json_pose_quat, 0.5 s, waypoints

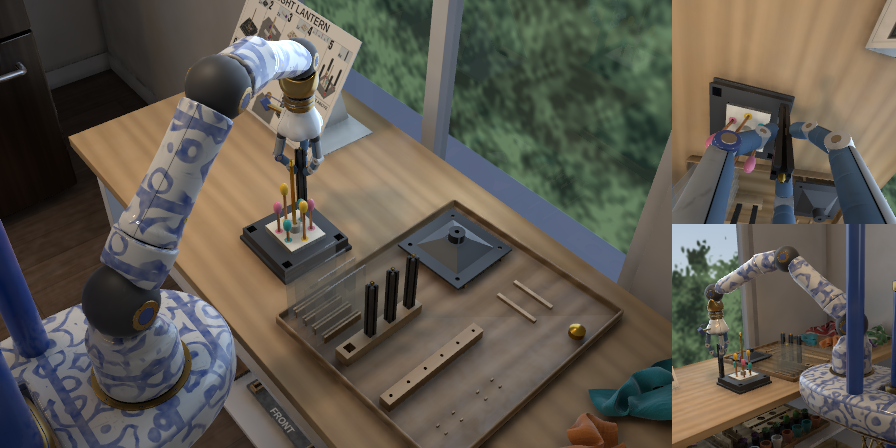R 549 237 136, -1 0 -100, 96 -28 -1, 15, tips 0 -16 146, 14 7 147, -12 7 147. Base. Camera -152 -791 1135, 45 58 -68, 79 -61 0
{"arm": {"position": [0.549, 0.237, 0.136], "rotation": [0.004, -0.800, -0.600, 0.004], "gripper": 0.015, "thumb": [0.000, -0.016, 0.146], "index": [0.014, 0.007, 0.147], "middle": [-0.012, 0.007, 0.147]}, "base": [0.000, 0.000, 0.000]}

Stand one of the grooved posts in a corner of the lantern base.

{"arm": {"position": [0.549, 0.236, 0.126], "gripper": 0.001, "thumb": [0.000, -0.009, 0.143], "index": [0.005, 0.001, 0.142], "middle": [-0.005, 0.003, 0.143]}}
